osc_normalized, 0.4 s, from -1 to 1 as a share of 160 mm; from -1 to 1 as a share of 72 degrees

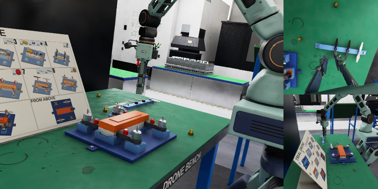R 512 -70 86, 0 1 -100, 38 -93 -1, 26. Base. Camera -10 855 287, 47 -86 -21, -85 -50 13

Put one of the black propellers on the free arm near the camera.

[0.093, -0.415, -0.095, 0.003, 0.002, -0.272, 0.62, 0.000, 0.000, 0.000]
